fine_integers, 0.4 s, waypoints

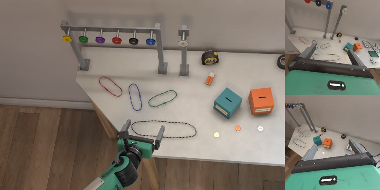R 571 -242 332, 78 49 -40, 55 -83 6, 110. L 489 380 327, 87 -19 -45, -16 -98 11, 110. Camera 6 217 1672, 40 12 -91, 10 -99 -9
57079,-24200,33219,-23007,-7458,-15415,11000,48891,38002,32708,25305,-1212,15432,11000

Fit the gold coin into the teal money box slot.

57105,-24157,35915,-23000,-7454,-15423,11000,48818,37994,32712,25309,-1209,15435,11000
